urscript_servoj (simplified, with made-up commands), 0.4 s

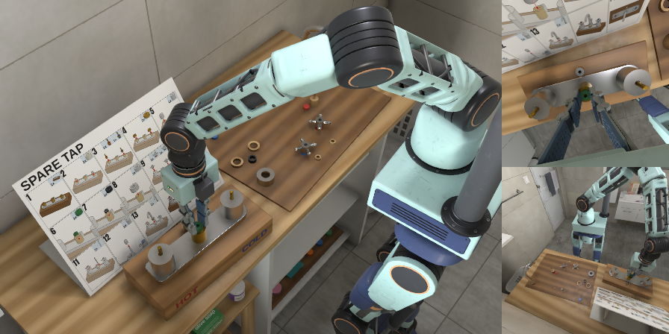R joints -76 46 -37 99 36 48 29, 372 386 135, 0 0 -100, -14 -99 0, 19. Torso joints 445. Base. Camera -144 858 1126, 40 -51 -76, -79 -61 -1
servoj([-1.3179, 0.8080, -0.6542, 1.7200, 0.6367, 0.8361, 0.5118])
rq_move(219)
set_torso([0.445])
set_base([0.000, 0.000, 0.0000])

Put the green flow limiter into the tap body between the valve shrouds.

servoj([-1.3174, 0.8085, -0.6534, 1.7199, 0.6369, 0.8353, 0.5110])
rq_move(193)
